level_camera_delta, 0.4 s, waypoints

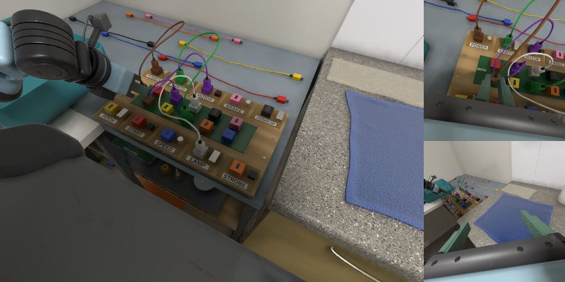R 446 157 14, -34 40 85, 93 -1 38, 110. L -177 321 380, 29 80 53, 87 1 -49, 17. Base. Head 28 55. Camera 1258, 0 82 57, 100 0 0

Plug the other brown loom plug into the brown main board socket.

R500500500499500500500 L495501500498499501483 B500500500
